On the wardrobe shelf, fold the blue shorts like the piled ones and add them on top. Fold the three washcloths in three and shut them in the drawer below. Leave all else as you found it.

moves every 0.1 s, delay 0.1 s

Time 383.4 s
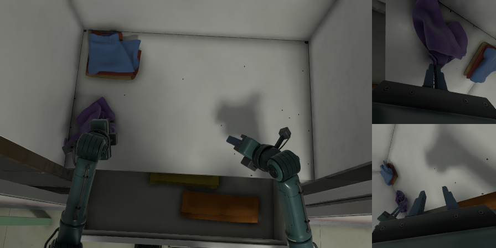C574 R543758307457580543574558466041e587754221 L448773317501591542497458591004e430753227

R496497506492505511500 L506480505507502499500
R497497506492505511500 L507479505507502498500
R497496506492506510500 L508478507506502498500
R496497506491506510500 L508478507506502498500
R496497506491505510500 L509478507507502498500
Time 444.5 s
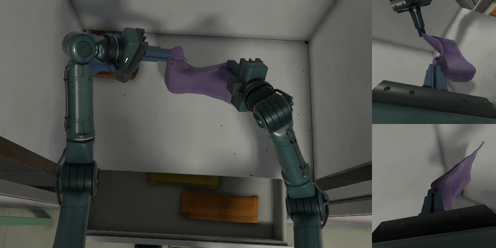C574 R534703343472558577490577438003e582727260 L497703348586548518457587475004e446715274

R502489501505505487500 L500503499500500500510
R501492500504502489500 L500503499497499498507
R500494500501498491500 L499503500493498496512
R499495501500496492500 L499503500492497495500
R499496501500496493500 L499503499492497494515
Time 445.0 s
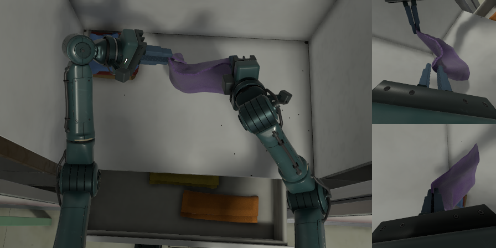C574 R534698343487557581504582443003e581722264 L497704348587546516461586469021e446716273

R499497500500496493500 L499503498492497494500
R498497499500496492500 L497504498491497494504
R498497500499495491500 L495506497489497493500
R498496500499494490500 L493509495487496491500e503512494
R498497500499494489500 L491513491485495491500
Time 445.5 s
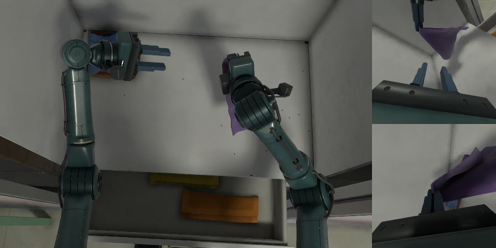C574 R533696343489559580520580443003e582718266 L495707347592537514473584452034e446719272

R498497500500494489500 L490515488485495491504
R497496500500494489500 L491516487486495490500
R497497500500494489500 L493517487486495490500
R497497500499494489500e503488504 L497518487486496490500
R498498500499494489500 L499517487486496491500
